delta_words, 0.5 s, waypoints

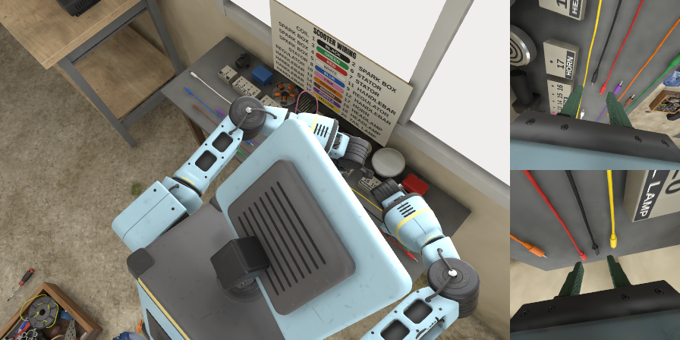R 368 1146 258, 46 76 -45, 70 0 71, 44. L 138 1116 489, -22 96 19, -66 0 -75, 44. Base. Camera 1189, -9 91 41, 100 10 0

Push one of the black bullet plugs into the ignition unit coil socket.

R right 4 down 5 away 2 tipaway 0 L right 2 down 1 away 2 tipright 1 B500500500
